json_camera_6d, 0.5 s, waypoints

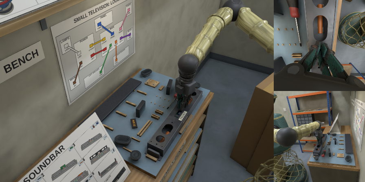R 222 65 1213, 1 78 62, 65 46 -60, 8. Base. Camera 897, -1 -78 -62
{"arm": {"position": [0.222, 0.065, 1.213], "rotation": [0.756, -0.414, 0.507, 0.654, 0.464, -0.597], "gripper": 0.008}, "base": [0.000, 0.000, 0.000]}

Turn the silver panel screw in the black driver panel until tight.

{"arm": {"position": [0.220, 0.061, 1.218], "rotation": [0.982, -0.125, 0.142, 0.189, 0.607, -0.772], "gripper": 0.000}, "base": [0.000, 0.000, 0.000]}
